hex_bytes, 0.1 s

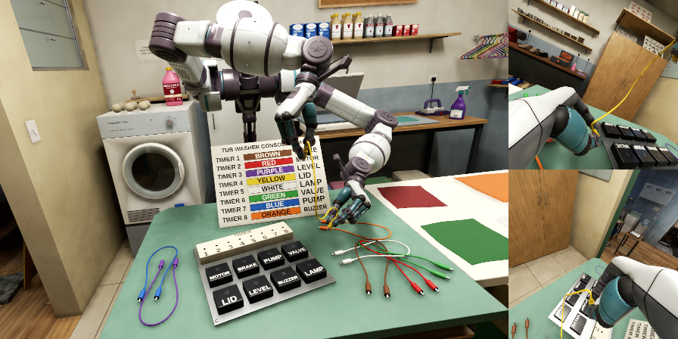R 110 209 678, 16 97 -16, -87 7 -49, 0, tips 19 43 152, 24 69 155, 9 56 79. L 214 451 725, -74 50 -45, -43 16 89, 0, tips 22 -44 153, 26 -71 155, 9 -56 79. Base. Camera 536, -2 35 94, 100 7 0

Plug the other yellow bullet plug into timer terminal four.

7DC93788383885F6ECFFF8008008008008008008008008008F77BA79F7D97D1802FFF800800800800800800800800800800800800
